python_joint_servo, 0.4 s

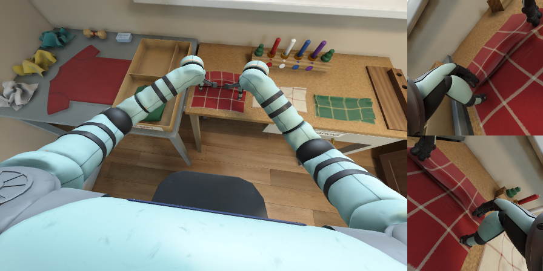R joints 46 18 -33 86 41 -98 75, 575 -89 775, -6 -1 -100, 100 -3 -6, 57, tips 13 6 104, 18 71 106, 3 79 105. L joints 51 23 -42 83 43 -89 75, 592 85 773, -2 1 -100, -100 3 2, 28, tips 13 -20 104, 18 -62 105, 4 -59 105. Torso joints 213. Base. Head 7 59. Camera 140 9 1309, 36 6 -93, 12 -99 -2
right.servo_j([0.804, 0.314, -0.572, 1.505, 0.721, -1.714, 1.309])
right.gripper.move(0.057)
right.move_thumb(0.013, 0.006, 0.104)
right.move_index(0.018, 0.071, 0.106)
right.move_middle(0.003, 0.079, 0.105)
left.servo_j([0.893, 0.407, -0.725, 1.452, 0.756, -1.549, 1.312])
left.gripper.move(0.028)
left.move_thumb(0.013, -0.020, 0.104)
left.move_index(0.018, -0.062, 0.105)
left.move_middle(0.004, -0.059, 0.105)
torso.move(0.213)
base.move(0.000, 0.000, 0.000)
head.move(0.127, 1.033)

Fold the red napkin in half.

right.servo_j([0.798, 0.312, -0.572, 1.501, 0.731, -1.718, 1.306])
right.gripper.move(0.042)
right.move_thumb(0.013, 0.005, 0.104)
right.move_index(0.018, 0.072, 0.106)
right.move_middle(0.004, 0.070, 0.105)
left.servo_j([0.894, 0.407, -0.731, 1.440, 0.740, -1.526, 1.306])
left.gripper.move(0.029)
left.move_thumb(0.013, -0.019, 0.104)
left.move_index(0.018, -0.060, 0.106)
left.move_middle(0.004, -0.060, 0.105)
